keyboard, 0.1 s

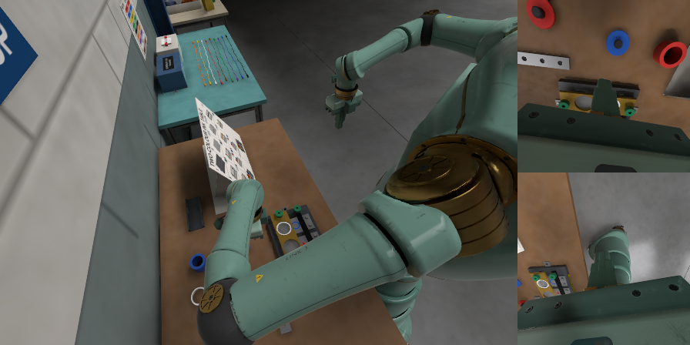R 232 573 692, 0 100 0, 91 0 42, 0. L -78 688 339, 1 100 -1, -17 1 99, 0. Base. Camera 806, -7 76 65, 100 10 0

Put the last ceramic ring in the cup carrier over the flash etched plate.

L> a18 f6 s14 e1
